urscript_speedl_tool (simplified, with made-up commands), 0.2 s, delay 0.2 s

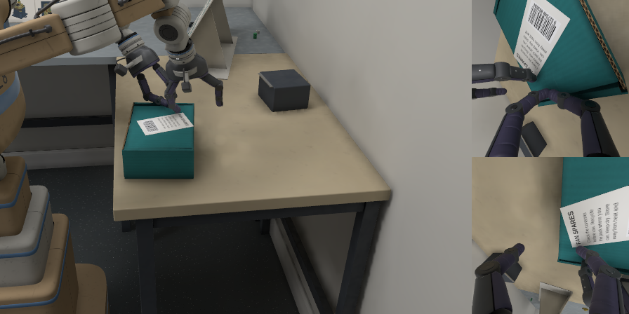R -65 536 1116, 21 93 32, -98 22 0, 85, tips 0 -51 146, 0 51 147. L -140 554 1155, 55 79 -27, -71 61 35, 0, tips 0 4 139, 0 -6 144. Base. Camera 636, 2 52 85, 100 -5 0

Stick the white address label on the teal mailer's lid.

right: speedl(in_tool([0.000, 0.000, 0.000, 0.00, 0.00, 0.00]), a=5)
right: rq_move(83)
right: set_thumb([0.000, 0.000, 0.000])
right: set_index([0.000, 0.000, 0.000])
left: speedl(in_tool([0.000, 0.000, 0.000, 0.00, 0.00, 0.00]), a=5)
left: rq_move(255)
left: set_thumb([0.000, -0.057, -0.028])
left: set_index([0.000, 0.090, -0.053])
set_base([0.000, 0.000, 0.00])
